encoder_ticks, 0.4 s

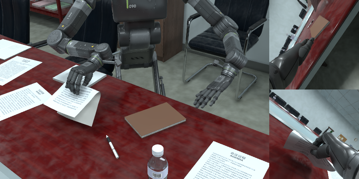R joints 38 40 -52 104 -23 -90 85, 561 -325 129, 47 -40 -79, 60 -51 62, 0, tips 15 39 124, 21 53 124, 5 53 124, -12 52 120, -32 67 113. L joints 45 38 -43 66 89 -50 -70, 598 244 20, 30 -6 -95, -41 90 -19, 29, tips 56 -104 74, 27 -143 97, 4 -154 102, -18 -145 98, -40 -121 88. Torso joints 288. Camera 1675 -189 796, -85 7 -52, 11 99 -4
2480,2504,1452,3233,1781,1023,3010,0,15,39,124,21,53,124,5,53,124,-12,52,120,-32,67,113,2561,2480,1562,2801,3063,1483,1250,29,56,-104,74,27,-143,97,4,-154,102,-18,-145,98,-40,-121,88,288

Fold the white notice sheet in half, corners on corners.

2430,2467,1368,3109,1596,1068,3163,0,16,41,124,21,52,124,5,52,123,-12,52,120,-32,67,113,2560,2479,1562,2799,3064,1483,1248,29,56,-104,74,27,-144,96,4,-154,102,-18,-145,98,-40,-122,85,288
